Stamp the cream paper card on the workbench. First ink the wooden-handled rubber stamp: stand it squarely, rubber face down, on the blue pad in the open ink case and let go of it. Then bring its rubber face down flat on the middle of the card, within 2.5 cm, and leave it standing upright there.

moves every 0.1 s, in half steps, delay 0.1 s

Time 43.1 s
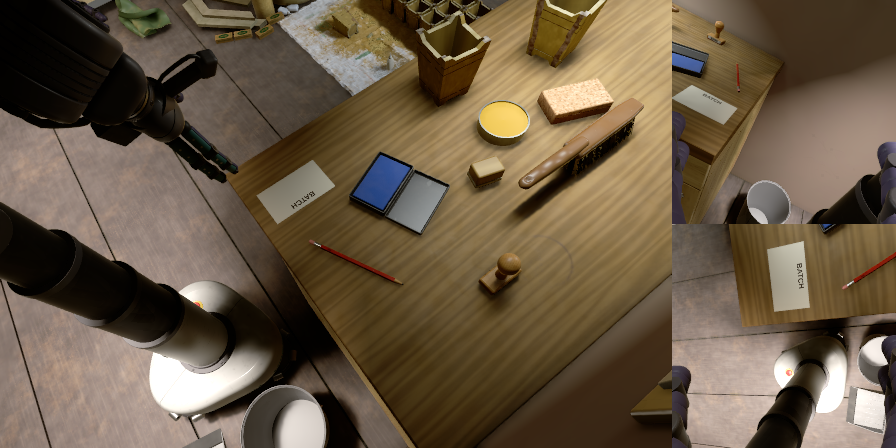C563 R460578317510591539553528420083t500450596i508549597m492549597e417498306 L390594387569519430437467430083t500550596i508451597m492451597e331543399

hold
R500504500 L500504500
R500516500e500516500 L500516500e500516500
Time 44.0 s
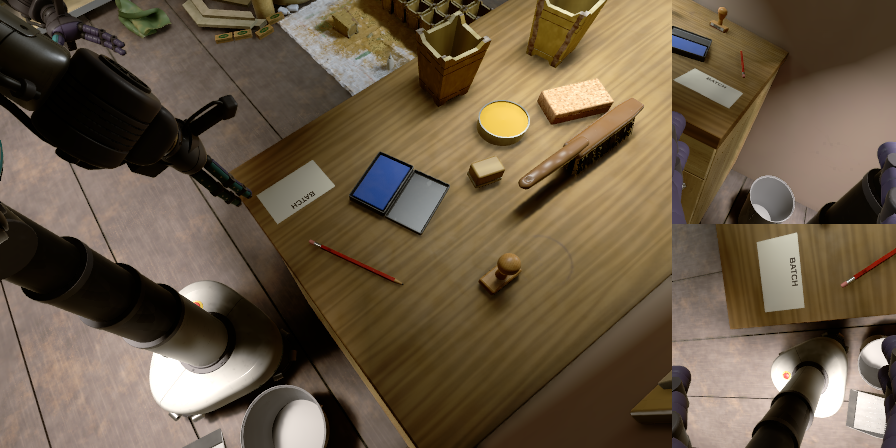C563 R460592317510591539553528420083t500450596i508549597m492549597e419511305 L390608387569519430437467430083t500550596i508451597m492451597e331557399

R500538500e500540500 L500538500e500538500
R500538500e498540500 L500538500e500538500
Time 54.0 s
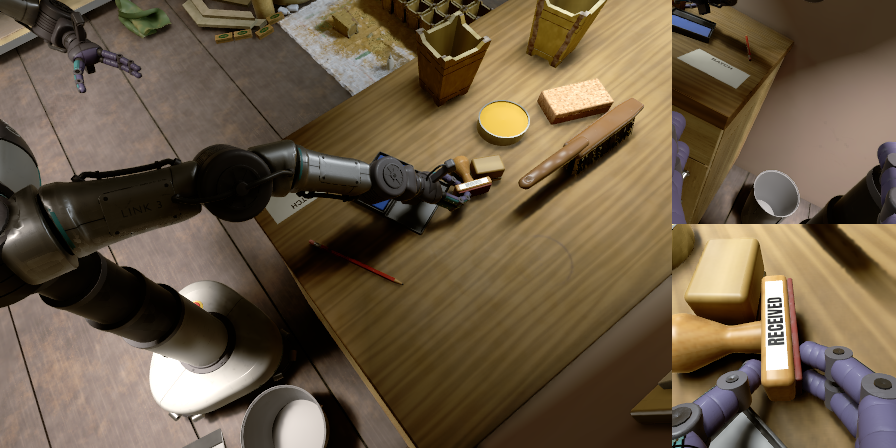C563 R539652341579557521525500403014t500486596i508512597m492511597e460599317 L390619387569519430437467430083t500550596i508451597m492451597e330568399

Rt500517491i500487494m500487494
Rt500519490i500486493m500486493
Ri500485493m500485493
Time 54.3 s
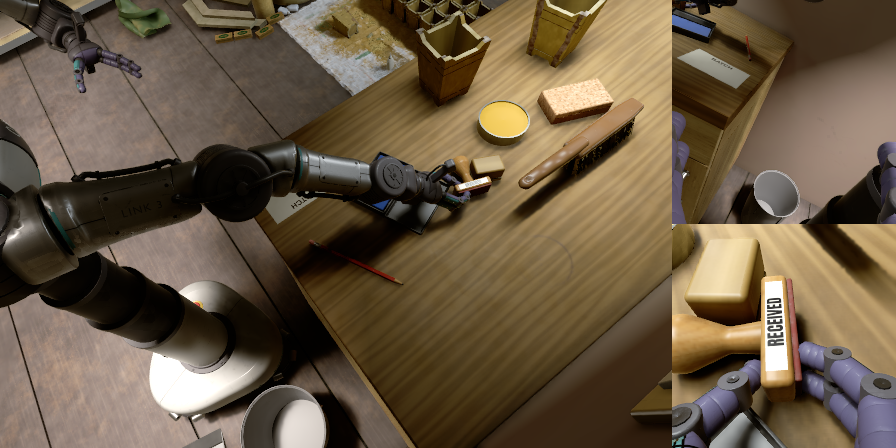C563 R539652341579558521525500403012t500487595i508511597m492511597e460599317 L390619387569519430437467430083t500550596i508451597m492451597e330568399

hold
Ri500486494
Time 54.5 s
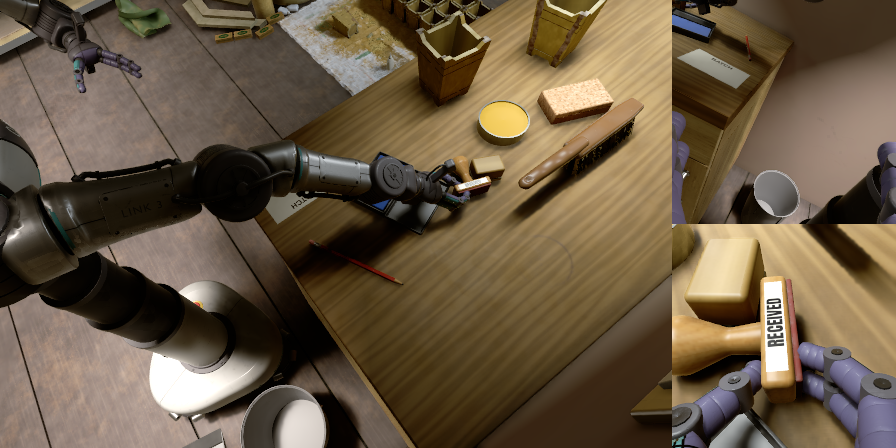C563 R539652341579558521525500403012t500488595i508511596m492511596e460599317 L390619387569519430437467430083t500550596i508451597m492451597e330568399

hold
R500498498
R497482497
R493466489
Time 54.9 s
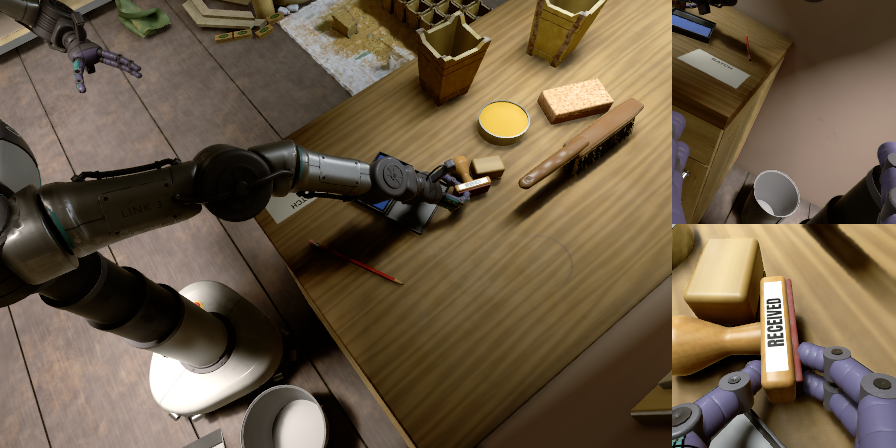C563 R539652341579558521525500403012t500488595i508511596m492511596e460597319 L390619387569519430437467430083t500550596i508451597m492451597e330568399

R487458464e481448548
R481458437e479452542
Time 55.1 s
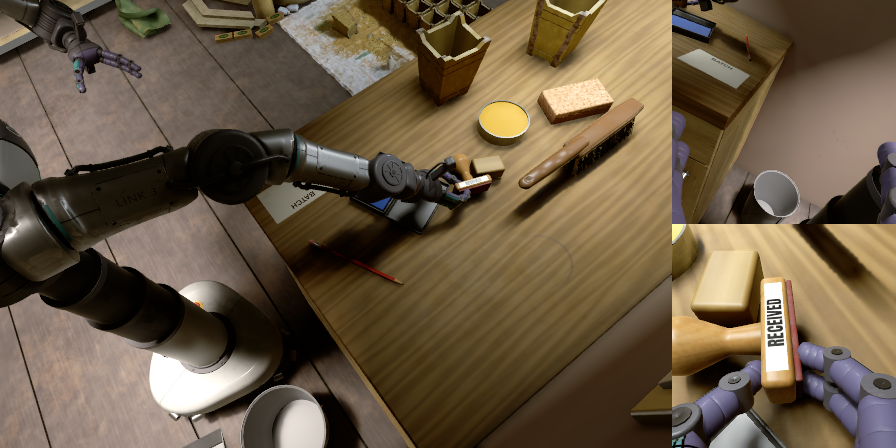C563 R538648339579557521525500403012t500488595i508511596m492511596e458591324 L390619387569519430437467430083t500550596i508451597m492451597e330568399

R478470419500500500500e487466524
R477486413500498500500e496480507
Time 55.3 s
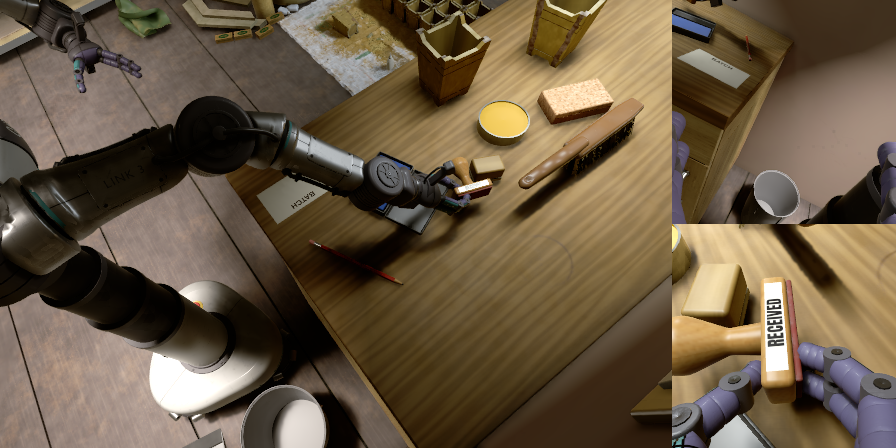C563 R536643331579557521525500403012t500488595i508511596m492511596e456587327 L390619387569519430437467430083t500550596i508451597m492451597e330568399

R475496413e507486494
R474500412500498500500e513488485
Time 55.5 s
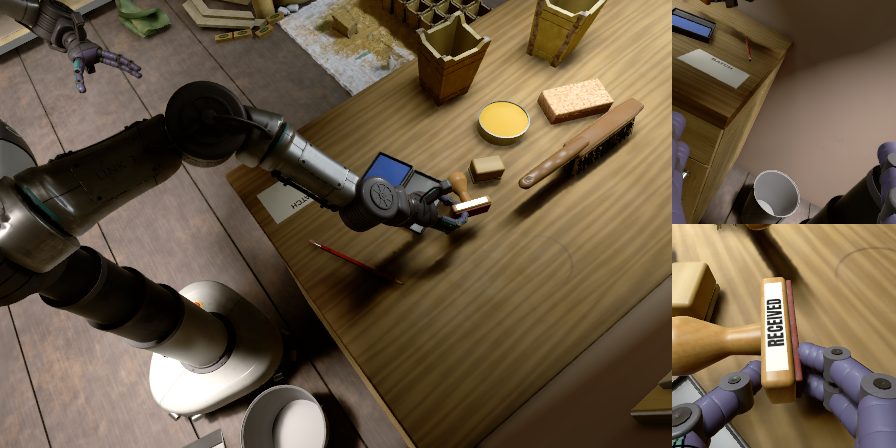C563 R533642321579557522526500403012t500488595i508511596m492511596e457585326 L390619387569519430437467430083t500550596i508451597m492451597e330568399

R476502411e517494477
R477504413500498500500
